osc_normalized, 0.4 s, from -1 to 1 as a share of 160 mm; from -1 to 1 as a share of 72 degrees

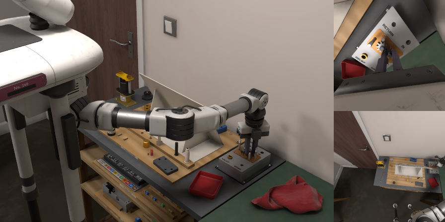R 776 -364 82, 0 0 -100, 82 -58 0, 16. Base. Camera -409 -1055 1018, 63 60 -50, 69 -72 0

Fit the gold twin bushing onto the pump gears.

[-0.009, 0.009, 0.106, 0.000, 0.000, 0.000, 0.20, 0.000, 0.000, 0.000]
